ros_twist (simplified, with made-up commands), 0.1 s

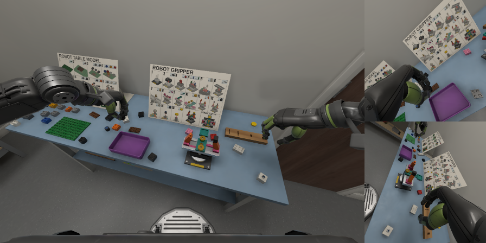R 342 -306 1042, 1 -1 -100, 64 77 0, 25, tips 15 27 124, 24 67 125, 7 67 125, -10 40 66, -22 39 59. L 448 236 1043, 0 1 -100, -95 30 0, 9, tips 15 -36 124, 23 -60 125, 6 -60 125, -10 -42 56, -22 -42 51. Base. Head 0 49. Camera 99 0 1404, 66 0 -75, 0 -100 0

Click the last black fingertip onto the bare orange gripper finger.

right_twist: {linear: {x: 0.000, y: 0.000, z: 0.000}, angular: {x: 0.00, y: 0.00, z: 0.00}}
right_gripper: {position: 0.025}
right_thumb: {thumb_x: 0.000, thumb_y: 0.000, thumb_z: 0.000}
right_index: {index_x: 0.000, index_y: 0.000, index_z: 0.000}
right_middle: {middle_x: 0.000, middle_y: 0.000, middle_z: 0.000}
right_ring: {ring_x: 0.000, ring_y: 0.000, ring_z: 0.000}
right_little: {little_x: 0.000, little_y: 0.000, little_z: 0.000}
left_twist: {linear: {x: -0.043, y: -0.212, z: 0.017}, angular: {x: -0.01, y: 0.00, z: -1.25}}
left_gripper: {position: 0.000}
left_thumb: {thumb_x: 0.000, thumb_y: 0.000, thumb_z: 0.000}
left_index: {index_x: 0.000, index_y: 0.000, index_z: 0.000}
left_middle: {middle_x: 0.000, middle_y: 0.000, middle_z: 0.000}
left_ring: {ring_x: 0.000, ring_y: 0.000, ring_z: 0.000}
left_little: {little_x: 0.000, little_y: 0.000, little_z: 0.000}
cmd_vel: {linear: {x: 0.000, y: 0.000}, angular: {z: 0.00}}
head: {pan: 0.00, tilt: 0.00}
